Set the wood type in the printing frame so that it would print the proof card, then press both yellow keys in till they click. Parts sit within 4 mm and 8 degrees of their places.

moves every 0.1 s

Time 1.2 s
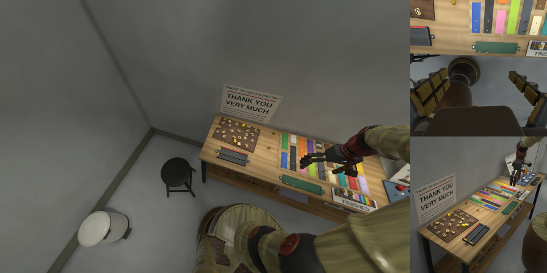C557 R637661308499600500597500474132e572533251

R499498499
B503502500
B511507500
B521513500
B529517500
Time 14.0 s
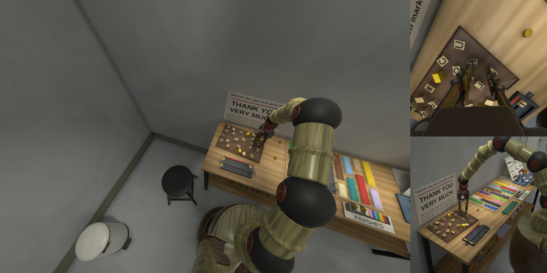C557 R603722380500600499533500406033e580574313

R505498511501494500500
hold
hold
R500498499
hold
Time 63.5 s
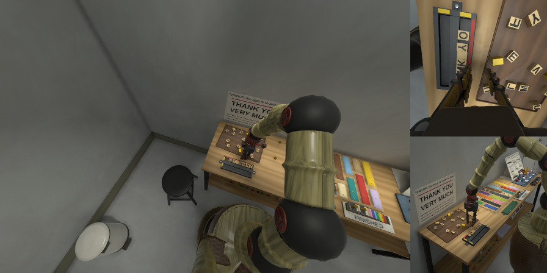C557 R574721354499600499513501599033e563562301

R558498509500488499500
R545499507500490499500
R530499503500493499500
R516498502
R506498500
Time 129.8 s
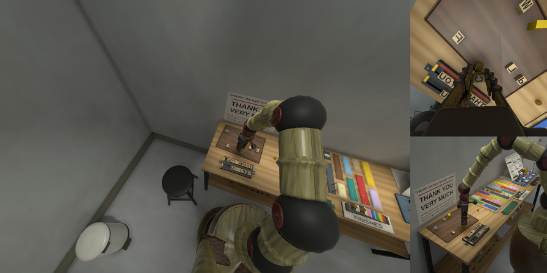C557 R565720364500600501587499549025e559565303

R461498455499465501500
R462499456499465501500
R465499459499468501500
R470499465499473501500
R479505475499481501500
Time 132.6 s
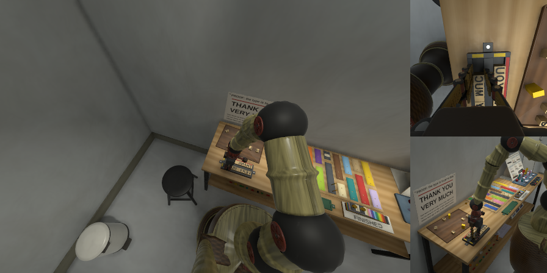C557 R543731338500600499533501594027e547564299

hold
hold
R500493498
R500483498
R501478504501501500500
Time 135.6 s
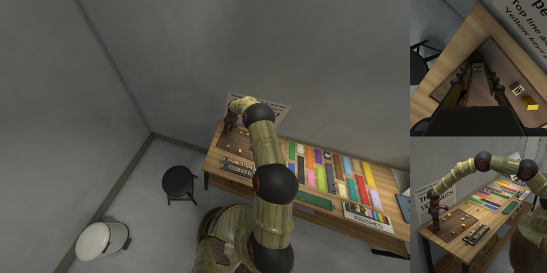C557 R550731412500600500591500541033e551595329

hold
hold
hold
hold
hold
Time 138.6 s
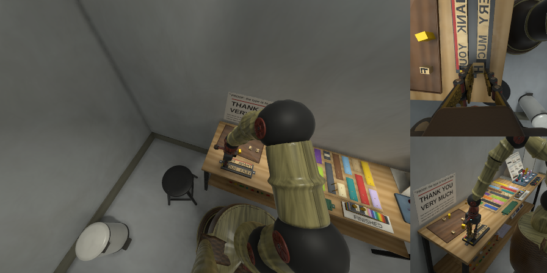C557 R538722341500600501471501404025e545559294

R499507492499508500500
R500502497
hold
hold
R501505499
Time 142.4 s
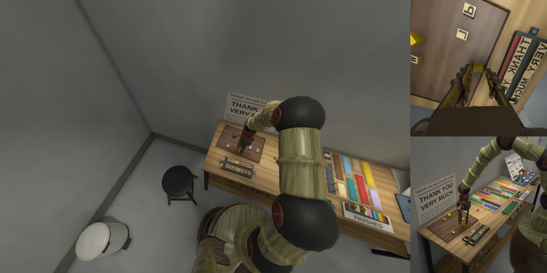C557 R567721366500600500498500400033e561566305

hold
R501502499
R501507499
R500513499
R500514499500500500483
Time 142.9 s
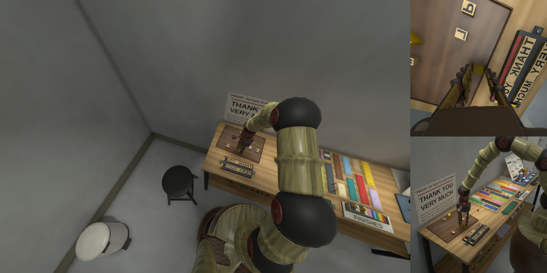C557 R567726367500600500497500400033e561569307

R500510499
hold
R501499499
hold
hold
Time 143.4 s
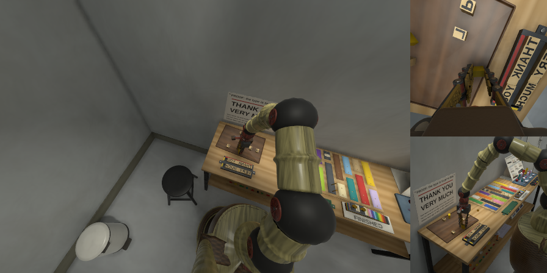C557 R568728367500600500497500400026e561571309

hold
hold
hold
R500486499
R499474498
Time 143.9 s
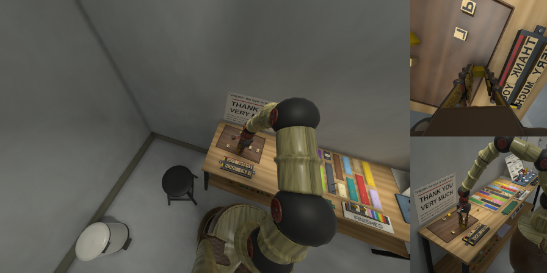C557 R567725366500600501497501400025e561570307

R496468496500502500500
R490471492500504500500
R480481487500507500500
R472492483499509501500
R465498479499511501500
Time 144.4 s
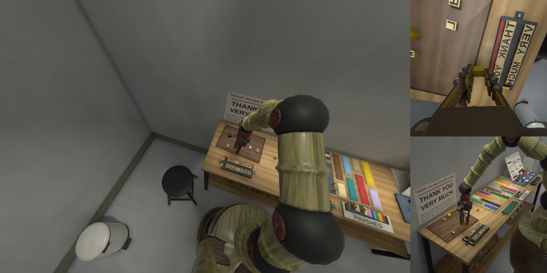C557 R559715362500600500488500401025e556561300

R463498479500512501500
R465498479500512500500
R470499481500510501500
R479508486500507501500
R488515492500504501500
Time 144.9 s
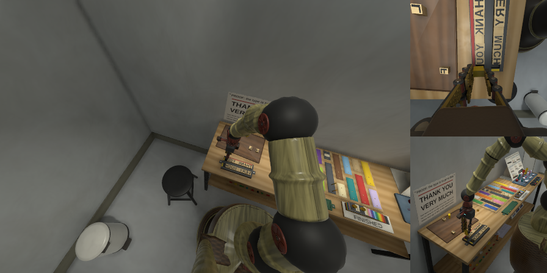C557 R542716353501600501469501405025e548559296

R496512496499502501500
R500502499
hold
hold
R500503498
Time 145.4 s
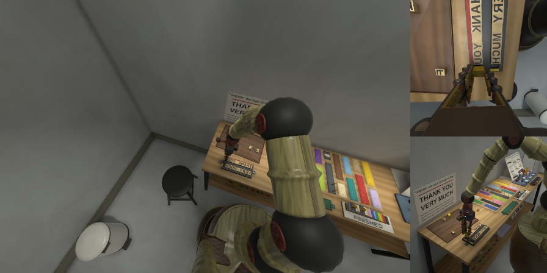C557 R541719351500600500467500406025e547560297

R500507499
R502508499501500500500
R503505499
R502506498
R501507498
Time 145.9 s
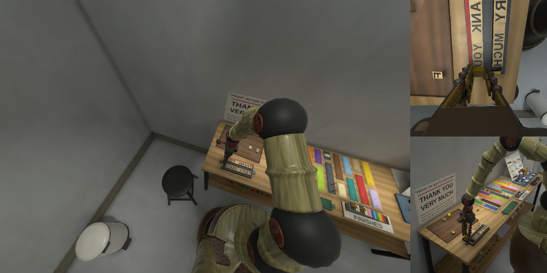C557 R541724351500600500467500406025e547563300

R501505499
hold
hold
hold
R500502498
R499505498
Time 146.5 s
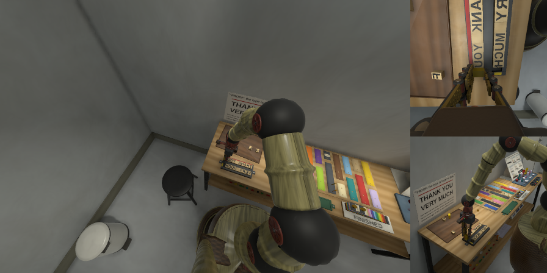C557 R541726352500600501467501406025e547564301

R499507498
R500507498
R500506498
R501504498
hold
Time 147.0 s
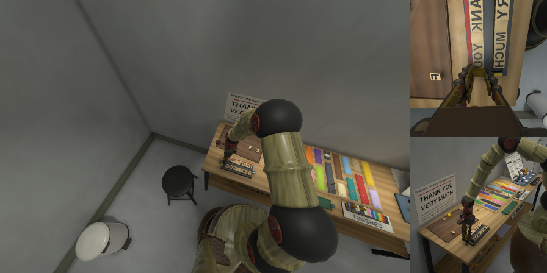C557 R541727352500600501467501406025e546566302

hold
R500502498
R500500498
R500498498
R501496498
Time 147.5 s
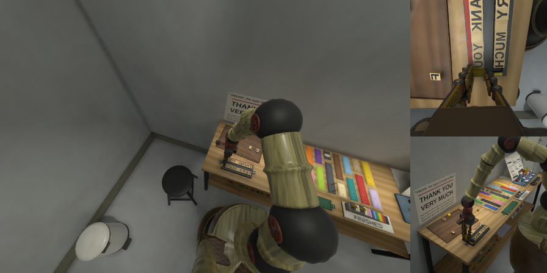C557 R541727351500600501467501406025e546565301

hold
hold
R500498498
R500499498500500500510
R500499498499500500508
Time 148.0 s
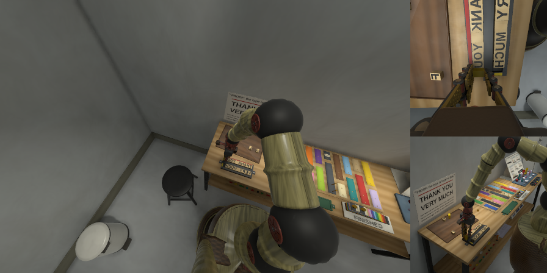C557 R541727351500600501467501406025e546565301

hold
hold
hold
hold
R501497500
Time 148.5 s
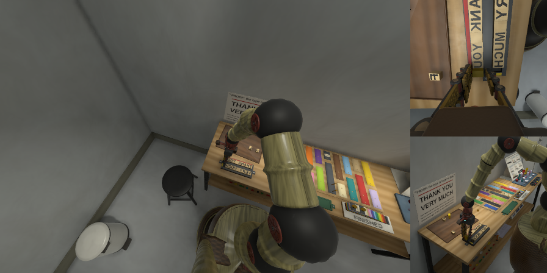C557 R541727351500600500467500406033e546565302

R501490499
R502483500
R506484505501503500500
R513491511500506500500
R523495524500510500500
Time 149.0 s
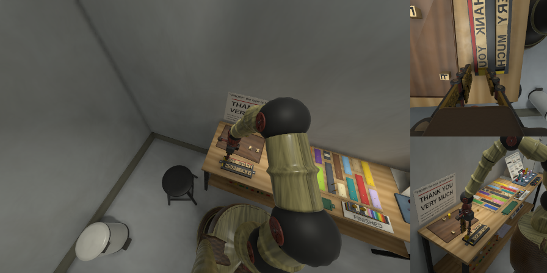C557 R545722356500600500461500408033e548563300

R532497535500515500500
R539498542500518500500
R543498545500520500500
R544497547501521500500
R544498547501520499500
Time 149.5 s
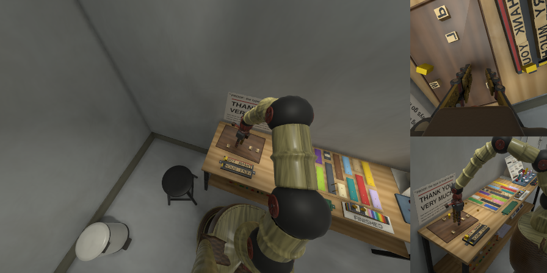C557 R566721379499600500431499427033e559571310

R544498547501520499500
R544498546501520499500
R540498542501519499500
R534498536501516499500
R524498525501511499500
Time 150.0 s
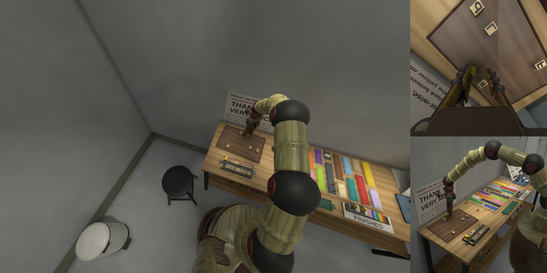C557 R587721402500600499411499454033e570584321

R515498514501507499500
R506498505
hold
R500499499501500500500
hold
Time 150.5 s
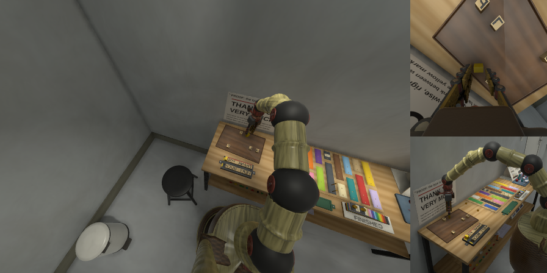C557 R589721405500600500409500458033e572587323

hold
R500503499
R500507498
R500512498
R501514499500500500483
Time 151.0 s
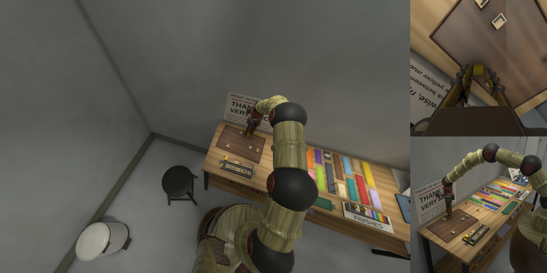C557 R589726405500600500409500458033e572589324

R501510499
R500503499
R500498499
hold
hold
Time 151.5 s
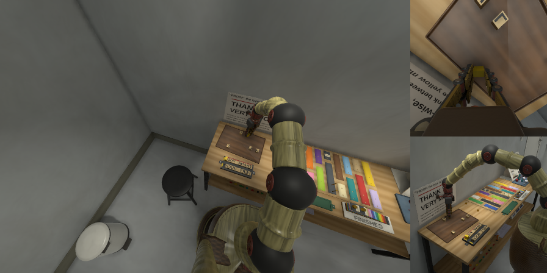C557 R589728405500600500409500458025e572591325

hold
hold
hold
R501486499
R500474498
R495468492500498500500
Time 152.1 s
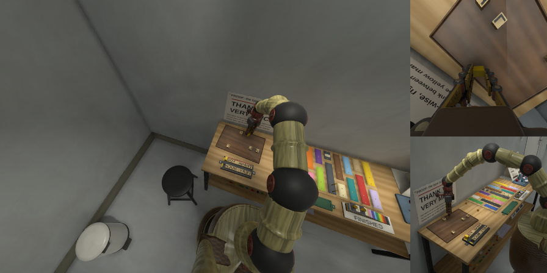C557 R589723405500600500409500458025e572587323

R489472483500495501500
R480481474500491501500
R472491464499488500500
R465498455499485500500
R461498452500483500500
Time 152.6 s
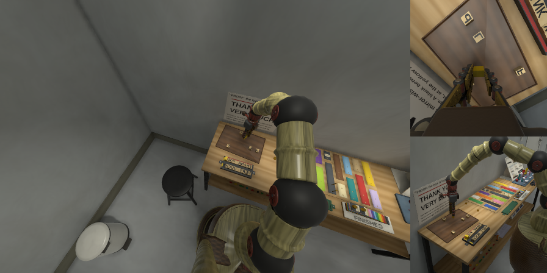C557 R579715392500600501417501444025e565573313

R461498450500483500500
R461498449499483500500
R461498449499483501500
R461498450499483501500
R461498450499483501500
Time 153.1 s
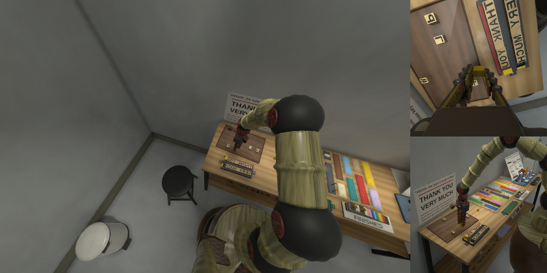C557 R557715366501600502439502421025e554561299

R461499451498483501500
R465499455499484501500
R470500461499487501500
R479507473499491501500
R488515483499494501500
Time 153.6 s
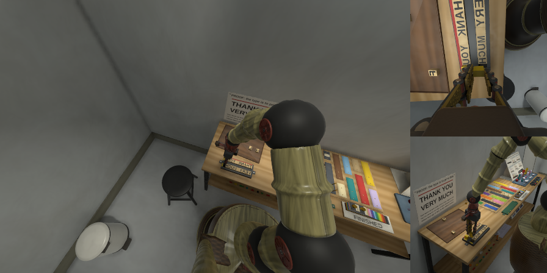C557 R539715343500600501464501407025e545556290

R495512493
R499503498
R501498499500500500500
R501497498
hold
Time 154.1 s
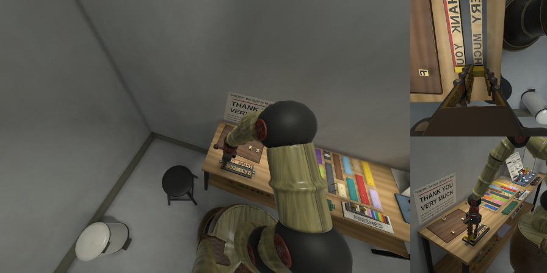C557 R537720340500600500467500406025e544557291

R500499499
R500503499
R500507499
R502507499
R503506499
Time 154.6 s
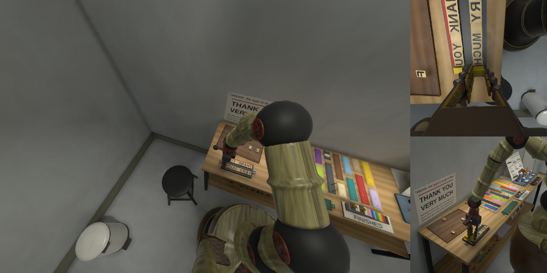C557 R537722340500600500467500406025e544559293

R502506499
R501507498
R501504499
R500501498
R500500498
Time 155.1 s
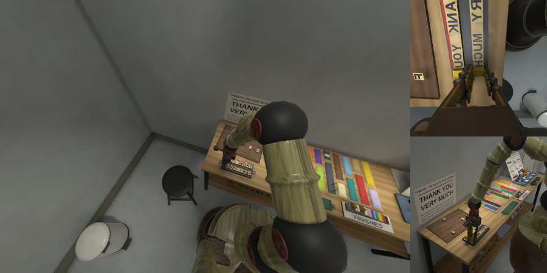C557 R537725340500600500467500406025e544561295

hold
hold
R500503498
R500505498
R500506498
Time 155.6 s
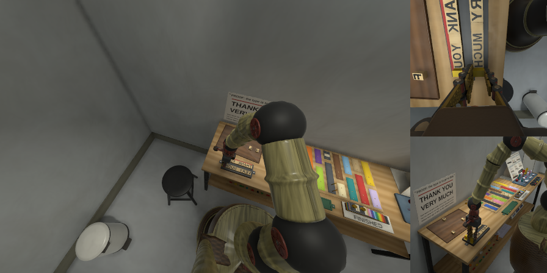C557 R537726340500600500467500406025e544562296

R500507498
R500507498
hold
R500504498
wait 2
R500502498
